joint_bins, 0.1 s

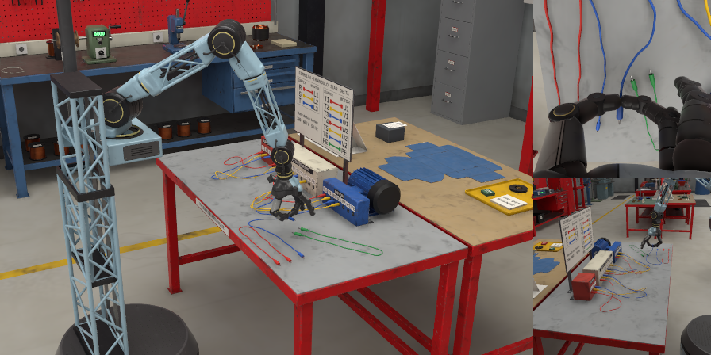R joints 43 53 7 108 -1 15 -46, 578 -370 87, 11 2 -99, 98 13 12, 0, tips 0 -14 157, 30 94 176, 0 7 160, -30 95 176. Torso joints 672. Camera -655 -2411 1222, 45 81 -38, 87 -49 0

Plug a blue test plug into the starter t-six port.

128 127 135 133 122 124 119 0 128 128 128 128 128 128 128 127 127 128 128 128 128
